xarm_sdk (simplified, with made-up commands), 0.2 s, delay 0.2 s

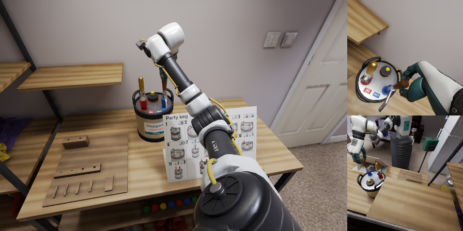R 468 -635 355, 0 0 -100, 67 -74 0, 21, tips 13 29 124, 24 64 126, 7 66 125, -10 42 56, -22 41 51. Base. Head -56 38. Camera 52 -79 699, 42 -65 -63, -83 -56 2
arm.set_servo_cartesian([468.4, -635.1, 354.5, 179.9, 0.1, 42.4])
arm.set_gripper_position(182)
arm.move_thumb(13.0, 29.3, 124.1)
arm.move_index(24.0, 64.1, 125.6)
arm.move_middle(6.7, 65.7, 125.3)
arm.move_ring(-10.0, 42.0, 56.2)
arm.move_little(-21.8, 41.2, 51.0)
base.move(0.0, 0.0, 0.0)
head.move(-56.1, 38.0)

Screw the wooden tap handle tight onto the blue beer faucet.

arm.set_servo_cartesian([468.6, -633.9, 355.4, 180.0, 0.9, -7.3])
arm.set_gripper_position(51)
arm.move_thumb(17.0, 39.3, 122.1)
arm.move_index(22.8, 57.6, 123.8)
arm.move_middle(5.7, 58.7, 123.3)
arm.move_ring(-10.1, 42.2, 56.0)
arm.move_little(-21.8, 42.2, 51.0)
